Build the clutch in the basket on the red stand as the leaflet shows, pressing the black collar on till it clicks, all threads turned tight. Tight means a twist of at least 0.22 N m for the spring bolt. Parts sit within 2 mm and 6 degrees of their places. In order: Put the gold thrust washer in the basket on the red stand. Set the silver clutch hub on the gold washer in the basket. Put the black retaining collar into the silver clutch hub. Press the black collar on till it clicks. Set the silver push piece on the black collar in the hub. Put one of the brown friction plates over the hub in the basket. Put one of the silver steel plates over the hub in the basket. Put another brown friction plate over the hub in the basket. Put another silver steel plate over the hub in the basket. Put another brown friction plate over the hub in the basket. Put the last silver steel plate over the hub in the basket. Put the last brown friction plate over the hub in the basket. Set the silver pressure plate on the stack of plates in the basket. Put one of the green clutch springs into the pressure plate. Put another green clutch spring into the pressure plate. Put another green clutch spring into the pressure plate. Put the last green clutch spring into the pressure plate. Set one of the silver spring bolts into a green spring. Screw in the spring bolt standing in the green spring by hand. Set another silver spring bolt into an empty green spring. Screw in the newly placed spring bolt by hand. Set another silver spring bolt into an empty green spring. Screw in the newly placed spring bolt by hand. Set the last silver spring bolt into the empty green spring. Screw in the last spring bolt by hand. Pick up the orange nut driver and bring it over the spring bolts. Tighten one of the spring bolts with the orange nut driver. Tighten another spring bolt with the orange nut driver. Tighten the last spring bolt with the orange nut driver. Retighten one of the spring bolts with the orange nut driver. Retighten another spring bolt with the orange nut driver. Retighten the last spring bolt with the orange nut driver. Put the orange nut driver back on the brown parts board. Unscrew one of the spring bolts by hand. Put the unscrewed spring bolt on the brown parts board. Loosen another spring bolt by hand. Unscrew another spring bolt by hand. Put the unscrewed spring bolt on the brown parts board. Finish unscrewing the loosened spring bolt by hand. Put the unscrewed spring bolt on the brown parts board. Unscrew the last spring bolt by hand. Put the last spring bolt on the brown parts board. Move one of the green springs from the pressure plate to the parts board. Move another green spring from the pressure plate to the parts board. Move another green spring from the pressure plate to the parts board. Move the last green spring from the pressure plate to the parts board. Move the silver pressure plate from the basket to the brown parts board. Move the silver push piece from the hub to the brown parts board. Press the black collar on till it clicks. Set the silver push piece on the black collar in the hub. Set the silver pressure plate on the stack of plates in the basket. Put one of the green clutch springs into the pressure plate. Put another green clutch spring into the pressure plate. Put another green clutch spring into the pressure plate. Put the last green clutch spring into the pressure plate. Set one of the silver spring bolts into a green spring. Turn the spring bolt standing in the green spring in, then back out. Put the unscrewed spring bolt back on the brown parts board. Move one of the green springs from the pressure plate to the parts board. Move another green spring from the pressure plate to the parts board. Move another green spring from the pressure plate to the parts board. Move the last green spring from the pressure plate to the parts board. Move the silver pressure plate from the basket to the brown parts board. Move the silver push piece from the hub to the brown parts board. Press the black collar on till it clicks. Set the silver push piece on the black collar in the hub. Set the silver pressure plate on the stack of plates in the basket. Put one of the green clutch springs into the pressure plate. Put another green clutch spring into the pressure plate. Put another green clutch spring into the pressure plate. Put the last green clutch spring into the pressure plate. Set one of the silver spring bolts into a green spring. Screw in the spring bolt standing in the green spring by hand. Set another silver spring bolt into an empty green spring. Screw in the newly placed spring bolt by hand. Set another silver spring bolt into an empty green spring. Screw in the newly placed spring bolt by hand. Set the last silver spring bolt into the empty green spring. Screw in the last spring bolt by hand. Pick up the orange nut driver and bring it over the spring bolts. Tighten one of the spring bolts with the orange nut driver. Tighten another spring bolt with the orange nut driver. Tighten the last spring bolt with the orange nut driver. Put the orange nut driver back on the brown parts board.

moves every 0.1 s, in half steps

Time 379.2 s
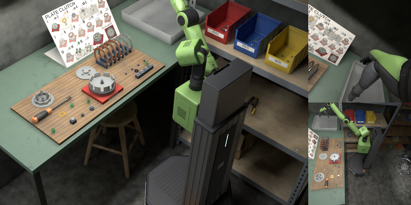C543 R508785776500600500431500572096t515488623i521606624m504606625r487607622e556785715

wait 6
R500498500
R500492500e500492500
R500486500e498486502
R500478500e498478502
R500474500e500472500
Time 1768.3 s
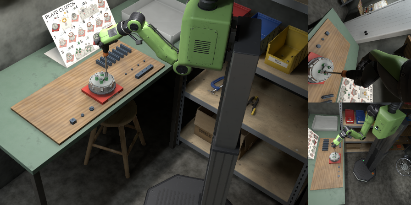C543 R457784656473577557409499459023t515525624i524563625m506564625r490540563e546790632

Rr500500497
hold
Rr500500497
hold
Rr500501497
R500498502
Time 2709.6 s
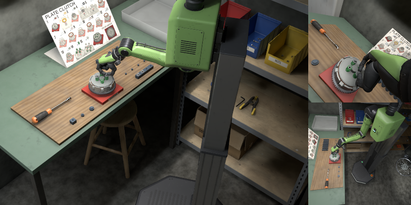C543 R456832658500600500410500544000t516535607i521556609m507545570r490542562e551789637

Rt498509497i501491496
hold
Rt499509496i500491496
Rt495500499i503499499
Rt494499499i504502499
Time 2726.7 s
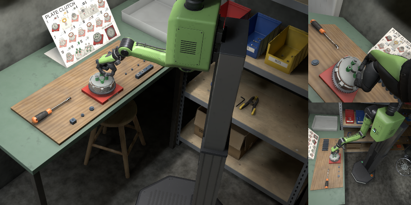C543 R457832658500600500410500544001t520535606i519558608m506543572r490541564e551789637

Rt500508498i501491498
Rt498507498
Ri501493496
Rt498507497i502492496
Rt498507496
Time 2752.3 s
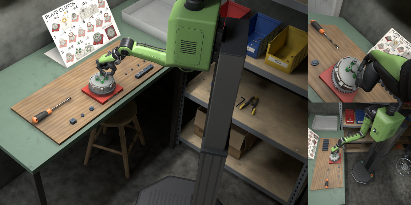C543 R457832658500600500410500544000t517535607i520556609m507544570r490541561e551789637

Rt498507496i502492496r500500501
Rt498508496
Ri501491496
Rt498509497
Ri499492496
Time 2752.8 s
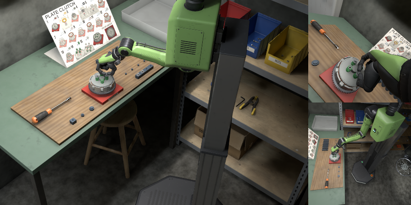C543 R457832658500600500410500544000t514536607i523554609m507544570r490541562e551789637

Rt496502499i502498499
Rt495499499i504501499
Rt495498499i504503499
Rt498497500i502504500
Rt503497500i497504500
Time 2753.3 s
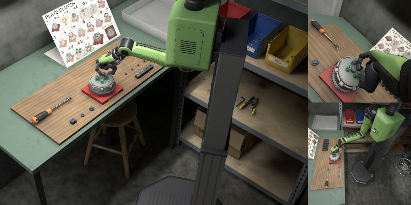C543 R457832658500600500410500544001t509534606i527557608m507544570r490541562e551789637

Rt508497500i493504500
Rt509498500i491503500
Rt506500500i494500500
Rt503503499i498495499
Rt501507498i501491498
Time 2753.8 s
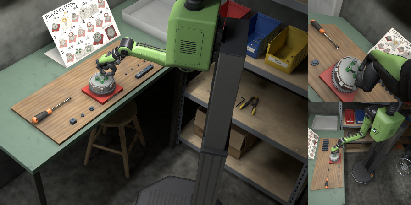C543 R457832658500600500410500544002t518534606i518557608m507544570r490541562e551789637

Rt501508497i502490497
Rt499507498
hold
Rt498507497
Rt498507496
Rt498508496i502492496
Rt497508496
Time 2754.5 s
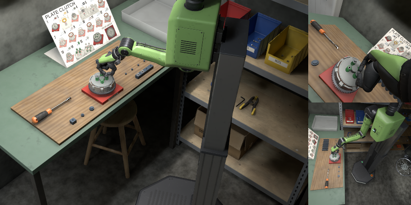C543 R457832658500600500410500544000t516535607i520556609m507544570r490541562e551789637

Rt498509496i502491496
Rt498509497
hold
Rt496500500i502500500
Rt495498499i503503499
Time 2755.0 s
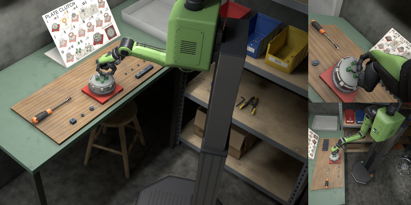C543 R457832658500600500410500544000t512537607i525553609m507544570r490541562e551789637

hold
Rt501497500i499505500
Rt506497500i494504500
Rt509497500i491504500
Rt508499500i493501500
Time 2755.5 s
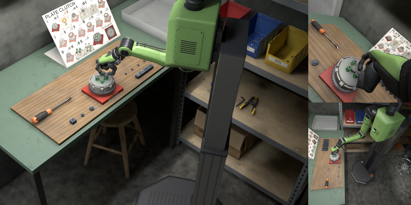C543 R457832658500600500410500544004t514533606i522560608m507544570r490541562e551789637

Rt505502499i497497499
Rt502505498i500493498
Rt500508498i501490498
Ri501492498
Rt498507498
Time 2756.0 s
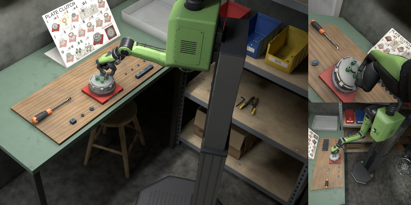C543 R457832658500600500410500544000t518535607i518556609m507544570r490541562e551789637

Ri502493496
Rt498507496
Rt498508496i502492496
Ri502492496
Rt498509496
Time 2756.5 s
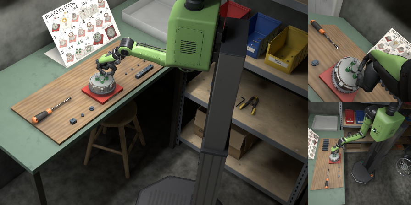C543 R457832658500600500410500544000t515535607i521555609m507544570r490541562e551789637

Ri501492496
Rt500509497
Rt497501500i502499500
Rt495499500i504501500
Rt496498499i504502500
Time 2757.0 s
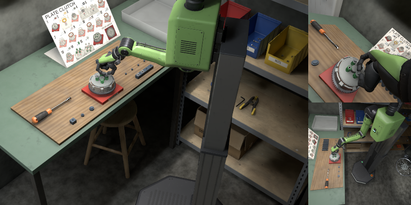C543 R457832658500600500410500544000t510537607i525554608m507544570r490541562e551789637

Rt499497500i501504500
Rt504497500i496505500
Rt508497500i492504500
Rt509498500i492503500
Rt506500499i495499499
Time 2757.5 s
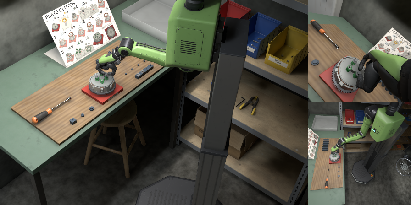C543 R457832658500600500410500544004t516533606i520560609m507544570r490541562e551789637

Rt503504499i499494499
Rt501507498i501490498
Rt499508498i501491497
hold
Ri502493496
Rt499507497
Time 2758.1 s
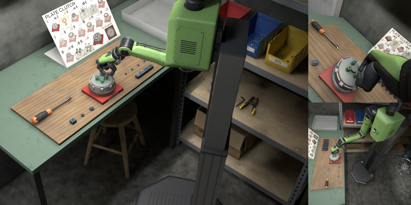C543 R457832658500600500410500544000t517535607i518556609m507544570r490541562e551789637

Rt498507496i502492496
Rt498508496i502492496
Rt498508496
Ri501491496
Rt498509497
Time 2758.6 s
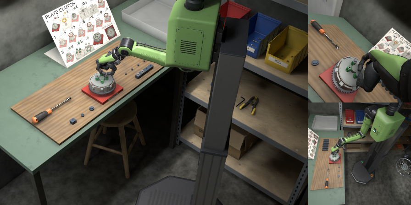C543 R457832658500600500410500544000t514536607i523555609m507544570r490541562e551789637

Rt496502499i502498499
Rt495500499i504500499
Rt495498499i504502499
Rt498497500i503503500
Rt502497500i498504500
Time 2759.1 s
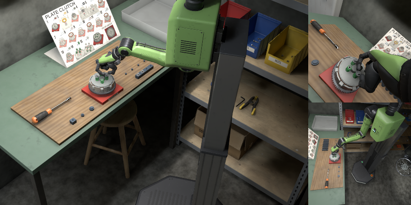C543 R457832658500600500410500544000t508535606i527556608m507544570r490541562e551789637

Rt507497500i493504500
Rt509498500i491504500
Rt508499500i494501500
Rt504502499i498496499
Rt501506498i500492498
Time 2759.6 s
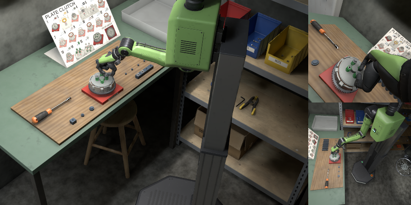C543 R457832658500600500410500544004t519533606i519559608m507544570r490541562e551789637

Rt500508498i501490498
Rt499507499i501492498
Rt499507498
Rt498507497i502493496
hold
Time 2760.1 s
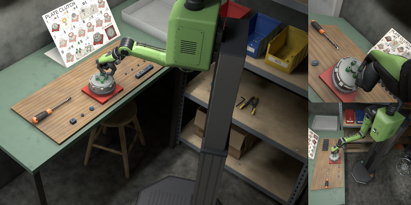C543 R457832658500600500410500544000t517535607i519556609m507544570r490541562e551789637

Rt498508496i503492496
Rt498508496
Rt498509496
Ri499492496
Rt499509497
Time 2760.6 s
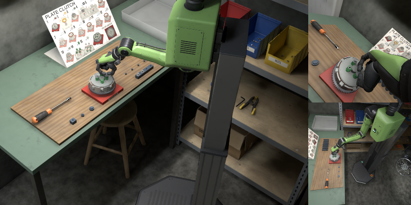C543 R457832658500600500410500544000t514536607i524554609m507544570r490541562e551789637

Rt495501499i502499499
Rt494499499i504502499
Ri504503499
Rt500497500i500504500
Rt505497500i495504500
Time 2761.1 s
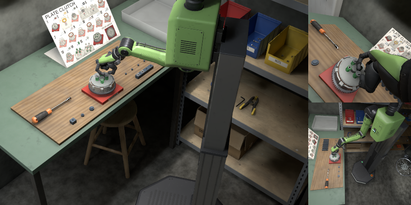C543 R457832658500600500410500544000t508535606i527557608m507544570r490541562e551789637

Rt509497500i491504500
Rt509498500
Rt506501500i496498500
Rt502504499i499493499
Rt501508498i501490498
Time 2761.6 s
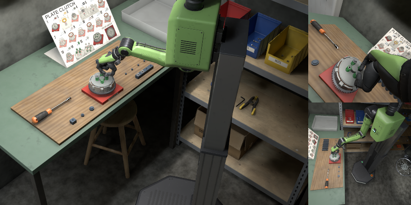C543 R457832658500600500410500544002t519534606i518557608m507544570r490541562e551789637

Rt499507498i502491497
hold
Rt498507497
Rt498507496
Rt497508496
Ri502492496
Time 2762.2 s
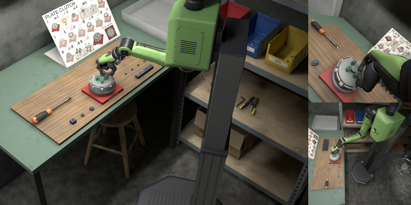C543 R457832658500600500410500544000t516535607i520556609m507544570r490541562e551789637

Rt498508496
Rt499509497
Rt499509497i500492496
Rt496502499i502498499
Rt495499499i503501499
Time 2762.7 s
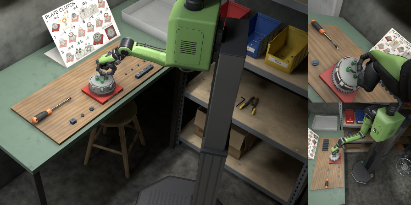C543 R457832658500600500410500544000t512537607i525554609m507544570r490541562e551789637

Rt495498499i503503499
Rt499497500i502504500
Rt503497500i497504500
Rt508497500i493504500
Rt509497500i491503500
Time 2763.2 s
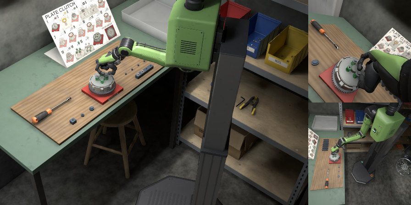C543 R457832658500600500410500544003t512534606i524559608m507544570r490541562e551789637

Rt507500500i495500500
Rt503503499i498495499
Rt501507498i501491498
Rt500508498i501491498
Rt499507498
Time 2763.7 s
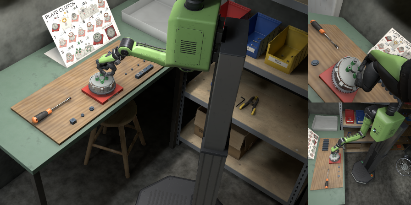C543 R457832658500600500410500544001t518535606i519556608m507544570r490541562e551789637

Rt498507497i501493497
hold
Rt498507496i502492496
Rt498508496i503492496
hold
Rt498509497i501492496
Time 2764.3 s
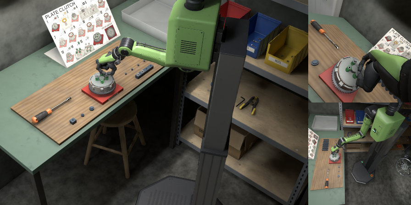C543 R457832658500600500410500544000t515536607i522555609m507544570r490541562e551789637

Ri500492496
Rt499509497i499492496
Rt496500499i503499499
Rt494498499i503503499
Rt496498499
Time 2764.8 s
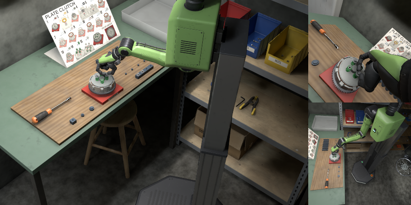C543 R457832658500600500410500544000t510537606i526554608m507544570r490541562e551789637

Rt501497500i499505500
Rt506497500i494504501
Rt509497500i491504500
Rt508499500i493501500
Rt505502499i497497499
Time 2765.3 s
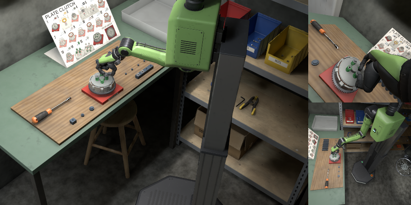C543 R457832658500600500410500544005t517533606i519560608m507544570r490541562e551789637

Rt502505498i500493498
Rt500508498i501490498
Rt498507499i501492498
Rt498507498
Ri502493496
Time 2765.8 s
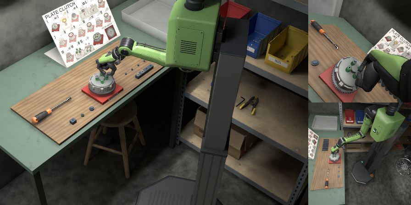C543 R457832658500600500410500544000t517535607i518556609m507544570r490541562e551789637

Rt499507496i502492496
Rt498508496
Ri502492496
Rt498509496
Ri502491496
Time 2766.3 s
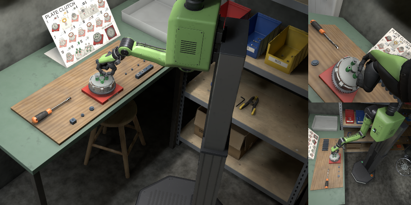C543 R457832658500600500410500544000t515536607i522555609m507544570r490541562e551789637

Rt499509497
Rt496501499i502499499
Rt495499500i502502500
Rt495498500i502504500
Rt499497500i501504500
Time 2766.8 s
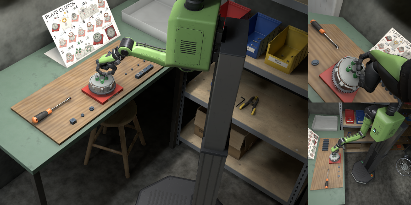C543 R457832658500600500410500544000t509536607i527555609m507544570r490541562e551789637

Rt504497500i496505500
Rt509497500i493504500
Rt509498500i492503500
Rt506500499i495499499
Rt502504498i498494498
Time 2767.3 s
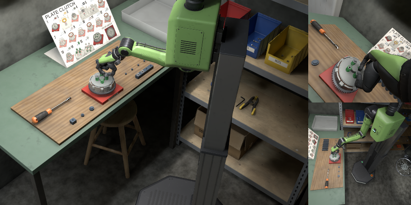C543 R457832658500600500410500544004t518533606i519560608m507544570r490541562e551789637

Rt501507498i501490498
Rt499508498i502491498
hold
Ri501493496
Rt498507497
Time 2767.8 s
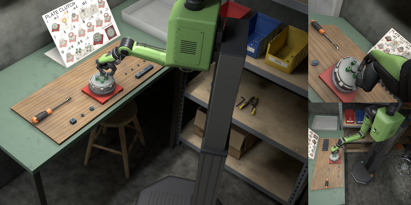C543 R457832658500600500410500544000t517535607i519556609m507544570r490541562e551789637

Ri501492496
Rt498508496i502492496
Rt498509496i503492496
Ri502492496
hold
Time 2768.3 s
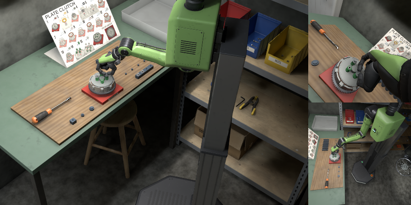C543 R457832658500600500410500544000t513536607i524554609m507544570r490541562e551789637

Rt497501500i501498500
Rt496500500i503500500
Rt495498500i504503500
Rt497498500i502504500
Rt502497500i498504500
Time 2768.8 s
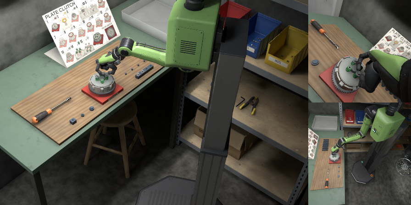C543 R457832658500600500410500544000t508535607i528556609m507544570r490541562e551789637

Rt507497500i493504500
Rt510497500i492503500
Rt508499499i494501499
Rt504502499i497496499
Rt501506498i500492498
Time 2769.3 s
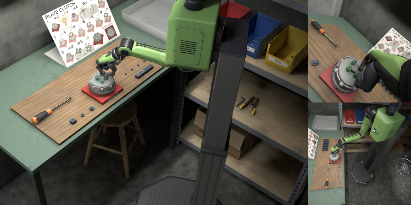C543 R457832658500600500410500544004t519533606i519559608m507544570r490541562e551789637

Rt500508498i501490498
Rt498507498i501492497
hold
Ri502493496
Rt498507496
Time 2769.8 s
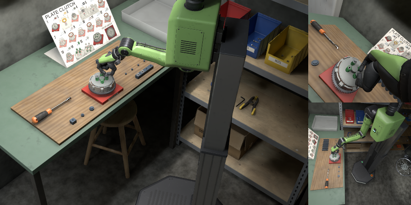C543 R457832658500600500410500544000t517535607i519556609m507544570r490541562e551789637

Rt498508496i503492496
hold
Rt498508497
Rt499509497i500492496
Rt499509497i499492496
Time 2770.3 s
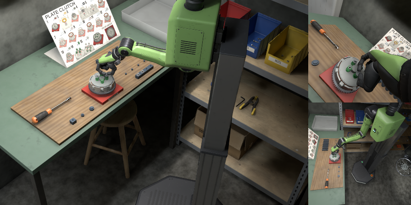C543 R457832658500600500410500544000t513536607i524554609m507544570r490541562e551789637

Rt496501499i502499499
Rt494498499i503502499
hold
Rt500497500i500504500
Rt506497500i496505501
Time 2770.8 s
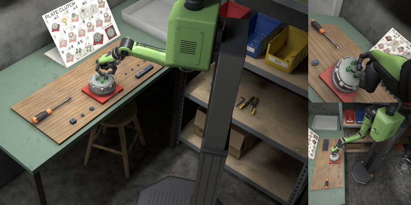C543 R457832658500600500410500544001t509535606i526557608m507544570r490541562e551789637

Rt509497500i492504500
Rt509498500i493503500
Rt505501499i495498499
Rt502505499i499493499
Rt500508498i501490498
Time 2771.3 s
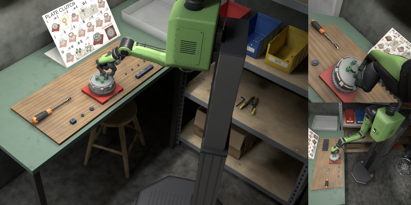C543 R457832658500600500410500544001t518535605i519557608m507544570r490541562e551789637

Rt499507498i502491497
hold
Rt498507497
hold
Rt498508497
Rt498508496i502492496
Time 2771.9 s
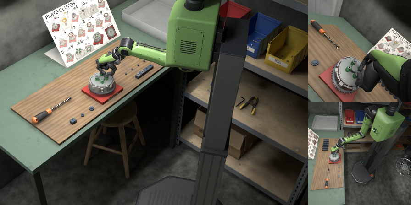C543 R457832658500600500410500544000t516535607i520556609m507544570r490541562e551789637

hold
Rt498509496i501491496
Rt499509497
Rt496502500i502498500
Rt495499499i504501499
